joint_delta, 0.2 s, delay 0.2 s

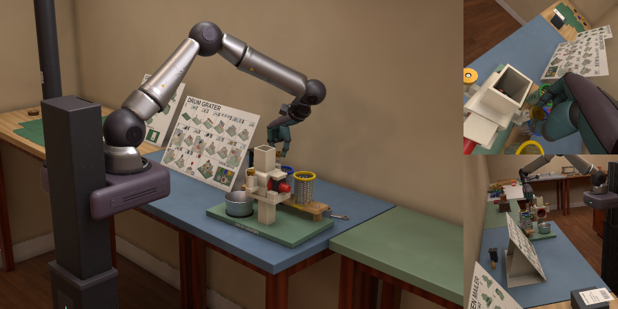R joints 6 51 -33 73 54 91 -141, 549 -124 1120, 0 0 -100, -5 100 0, 11, tips 15 27 124, 15 62 126, 7 45 63, -10 43 56, -22 42 51. Torso joints 852. Base. Camera -870 -1382 1759, 66 68 -32, 72 -69 0

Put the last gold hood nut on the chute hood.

R499500501504501496498489t501516496i503485495m500500500r500500500l501499500 B500500500
